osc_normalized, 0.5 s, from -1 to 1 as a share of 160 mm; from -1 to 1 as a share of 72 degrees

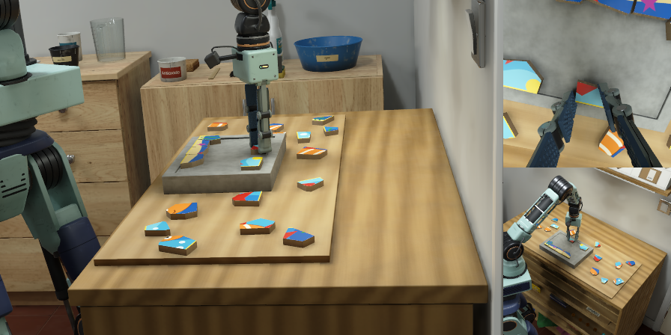R 470 283 73, -1 0 -100, -86 51 1, 35. Base. Camera 1460 -954 491, -61 74 -29, 78 62 -7

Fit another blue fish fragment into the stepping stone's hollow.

[0.000, -0.001, -0.002, 0.000, 0.000, 0.000, 0.28, 0.000, 0.000, 0.000]
